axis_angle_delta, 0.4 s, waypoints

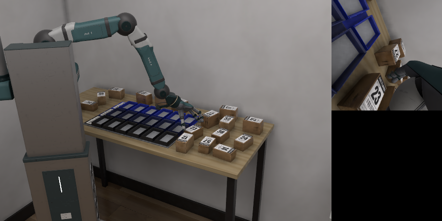R 77 -630 74, -41 -31 -86, 61 -80 0, 96, tips 15 -15 122, 21 108 123, 4 108 124. Base. Camera -1471 -329 851, 91 -10 -40, -12 -99 -3

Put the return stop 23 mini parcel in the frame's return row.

position: 0.0 0.0 -1.9; rotation: -0.87 -0.16 0.47 0.4; thumb: 0.0 0.0 0.0; index: 0.0 0.0 0.0; middle: 0.0 0.0 0.0
